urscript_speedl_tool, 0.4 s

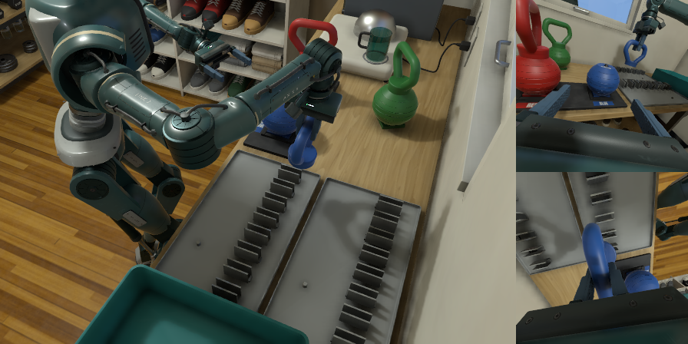R 113 655 750, -5 99 11, -92 -9 38, 25. L -72 740 1140, 73 11 -67, -67 1 -74, 110. Base. Camera 1712, 0 72 69, 100 0 0

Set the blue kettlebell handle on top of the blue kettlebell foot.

speedl(in_tool([-0.193, 0.116, -0.026, 0.00, 0.01, 0.01]), a=5) # right
rq_move(255) # right
speedl(in_tool([0.000, 0.000, 0.000, 0.00, 0.00, 0.00]), a=5) # left
rq_move(0) # left
set_base([0.000, 0.000, 0.000])
